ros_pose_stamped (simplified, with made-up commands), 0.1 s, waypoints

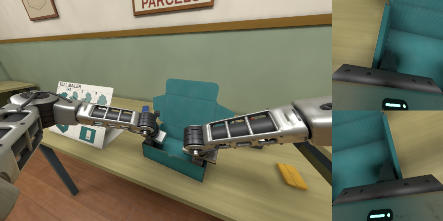R 473 6 31, 50 -17 -85, -16 -98 10, 0. L 501 222 24, 51 7 -86, -8 -99 -13, 0. Base. Camera 122 32 412, 83 32 -45, 36 -93 0
right_pose: {position: {x: 0.4730, y: 0.0058, z: 0.0306}, orientation: {x: 0.959, y: -0.063, z: 0.267, w: 0.071}}
right_gripper: {position: 0.0000}
left_pose: {position: {x: 0.5011, y: 0.2225, z: 0.0238}, orientation: {x: -0.963, y: 0.058, z: -0.259, w: 0.053}}
left_gripper: {position: 0.0000}
base: {forward: 0.0000, left: 0.0000, turn_left: 0.000}

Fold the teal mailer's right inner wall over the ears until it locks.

right_pose: {position: {x: 0.4747, y: -0.0018, z: 0.0032}, orientation: {x: 0.961, y: -0.067, z: 0.256, w: 0.077}}
left_pose: {position: {x: 0.5028, y: 0.2318, z: 0.0038}, orientation: {x: -0.960, y: 0.046, z: -0.271, w: 0.049}}
base: {forward: -0.0001, left: 0.0001, turn_left: 0.000}
